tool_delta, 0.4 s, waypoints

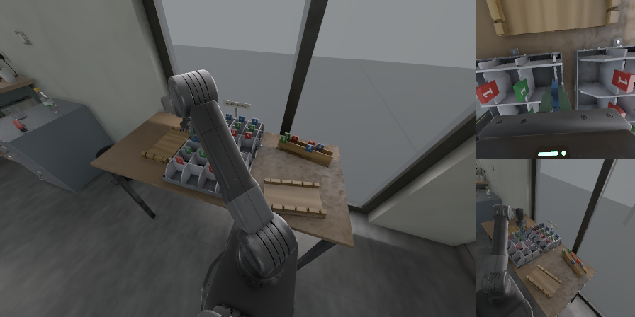R -249 562 711, 0 100 0, 32 0 95, 10. Base. Head 19 46. Camera 690, 0 72 69, 100 0 0

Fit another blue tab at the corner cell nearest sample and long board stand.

R500502515500500500490 E500500
